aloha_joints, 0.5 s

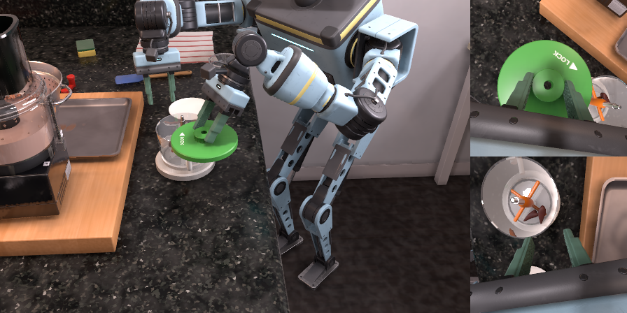R joints 127 5 -71 50 -93 100 -17, 637 -29 172, 10 18 -98, 90 -44 1, 46. L joints 115 29 -53 81 -119 95 29, 677 197 197, 54 -11 -83, -22 -98 -1, 47. Torso joints 389. Base. Camera 1238 913 801, -54 -59 -60, -74 67 0
[2.000, 0.508, -0.929, 1.420, -2.078, 1.665, 0.502, 0.43, 2.223, 0.086, -1.234, 0.881, -1.618, 1.742, -0.299, 0.42, 0.389, 0.000, 0.000, 0.000]

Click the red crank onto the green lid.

[2.072, 0.289, -0.991, 1.453, -2.135, 1.779, 0.788, 0.34, 2.155, 0.461, -1.166, 1.214, -1.609, 1.689, -0.172, 0.42, 0.389, 0.000, 0.000, 0.000]
